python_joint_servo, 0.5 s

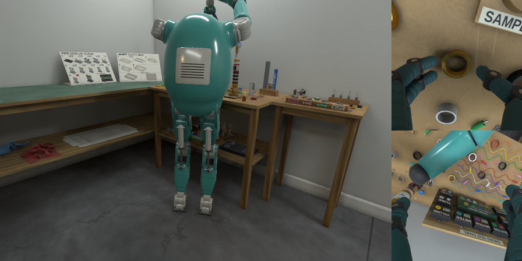R joints 129 30 -77 52 116 -110 -28, 478 -4 1260, 0 -1 -100, 12 99 -1, 126, tips 0 -75 146, 12 74 147, -12 74 147. L joints 89 0 -80 48 -99 78 -45, 469 -130 814, 1 1 -100, -35 -94 -1, 53, tips 0 35 145, 12 -34 146, -12 -35 147. Torso joints 483. Base. Camera -1412 -192 1074, 94 13 -32, 15 -99 3
right.servo_j([2.252, 0.522, -1.345, 0.909, 2.028, -1.922, -0.494])
right.gripper.move(0.126)
right.move_thumb(0.000, -0.075, 0.146)
right.move_index(0.012, 0.074, 0.147)
right.move_middle(-0.012, 0.074, 0.147)
left.servo_j([1.546, 0.000, -1.388, 0.830, -1.725, 1.368, -0.781])
left.gripper.move(0.053)
left.move_thumb(0.000, 0.035, 0.145)
left.move_index(0.012, -0.034, 0.146)
left.move_middle(-0.012, -0.035, 0.147)
torso.move(0.483)
base.move(0.000, 0.000, 0.000)

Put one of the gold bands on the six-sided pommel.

left.servo_j([1.530, -0.021, -1.399, 0.795, -1.732, 1.348, -0.796])
left.move_thumb(0.000, 0.036, 0.145)
left.move_index(0.012, -0.035, 0.146)
